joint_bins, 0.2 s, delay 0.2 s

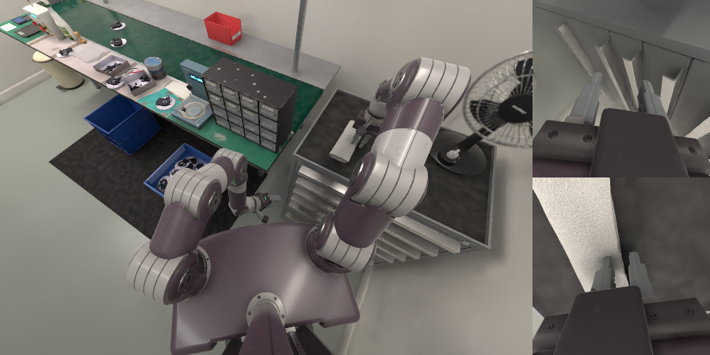R joints 34 28 22 83 0 47 8, 428 -437 331, 1 0 -100, -67 -74 0, 22. L joints -29 70 42 80 -37 -59 78, 343 -101 40, 24 -72 -65, 16 -63 76, 50. Torso joints 738. Base. Camera 6 -12 930, 47 -7 -88, -15 -99 0

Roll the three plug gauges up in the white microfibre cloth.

125 125 124 127 128 136 131 61 127 147 122 109 114 108 141 135 128 128 128 128
